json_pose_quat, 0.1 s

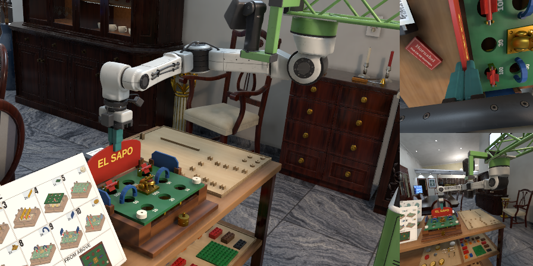R 754 426 190, 0 0 -100, -100 0 0, 5. Base. Camera -113 1368 720, 48 -80 -35, -84 -54 8
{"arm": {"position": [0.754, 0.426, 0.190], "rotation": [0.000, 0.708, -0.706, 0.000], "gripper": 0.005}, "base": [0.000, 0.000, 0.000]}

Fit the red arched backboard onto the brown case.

{"arm": {"position": [0.754, 0.426, 0.185], "rotation": [-0.001, 0.709, -0.705, 0.001], "gripper": 0.000}}
